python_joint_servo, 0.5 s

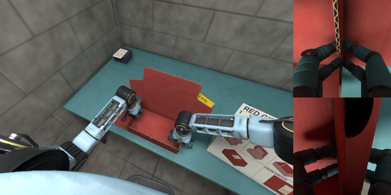R joints 71 17 -119 86 -109 64 -1, 387 -86 810, -3 -14 -99, -15 -98 14, 4, tips 19 -12 106, 19 7 107, -19 8 107, -19 -12 106. L joints 6 14 -16 97 17 -90 -81, 453 194 846, 14 -7 -99, 15 99 -5, 0, tips 18 6 130, 19 -6 130, -19 -7 129, -19 6 128. Torso joints 820. Base. Head 17 54. Camera 125 22 1511, 56 18 -81, 30 -95 0
right.servo_j([1.242, 0.293, -2.084, 1.501, -1.908, 1.112, -0.019])
right.gripper.move(0.004)
right.move_thumb(0.019, -0.012, 0.106)
right.move_index(0.019, 0.007, 0.107)
right.move_middle(-0.019, 0.008, 0.107)
right.move_ring(-0.019, -0.012, 0.106)
left.servo_j([0.112, 0.238, -0.278, 1.685, 0.290, -1.569, -1.417])
left.gripper.move(0.000)
left.move_thumb(0.018, 0.006, 0.130)
left.move_index(0.019, -0.006, 0.130)
left.move_middle(-0.019, -0.007, 0.129)
left.move_ring(-0.019, 0.006, 0.128)
torso.move(0.820)
base.move(0.000, 0.000, 0.000)
head.move(0.304, 0.936)

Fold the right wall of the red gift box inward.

right.servo_j([1.252, 0.264, -2.107, 1.507, -1.928, 1.102, -0.158])
right.gripper.move(0.000)
right.move_thumb(0.019, -0.005, 0.101)
right.move_index(0.019, -0.004, 0.096)
right.move_middle(-0.019, -0.005, 0.096)
right.move_ring(-0.019, 0.002, 0.096)
left.servo_j([-0.100, 0.262, -0.219, 1.898, 0.236, -1.575, -1.244])
left.move_thumb(0.018, -0.013, 0.119)
left.move_index(0.021, 0.025, 0.108)
left.move_middle(-0.017, 0.021, 0.108)
left.move_ring(-0.017, -0.021, 0.109)
